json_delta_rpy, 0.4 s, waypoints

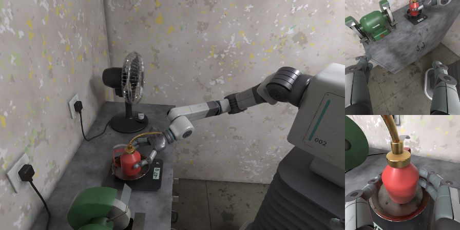R 508 -567 992, 90 -27 -34, -28 -96 0, 74, tips 0 -50 145, 12 42 147, -12 41 147. L 455 63 1188, 28 -70 -66, -96 -20 -19, 126, tips 0 75 145, 12 -74 147, -12 -74 147. Camera 847 -21 1610, -59 -59 -55, -73 68 5

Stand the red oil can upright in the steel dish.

{"right": {"position": {"x": -25.0, "y": 9.9, "z": 10.0}, "rotation": {"roll": -0.1, "pitch": -0.3, "yaw": -0.1}, "grip": 0.84, "thumb": {"thumb_x": 0.0, "thumb_y": -13.6, "thumb_z": 0.1}, "index": {"index_x": 0.0, "index_y": 18.4, "index_z": 0.2}, "middle": {"middle_x": 0.0, "middle_y": 19.4, "middle_z": 0.1}}, "left": {"position": {"x": 0.0, "y": -0.1, "z": -0.2}}}
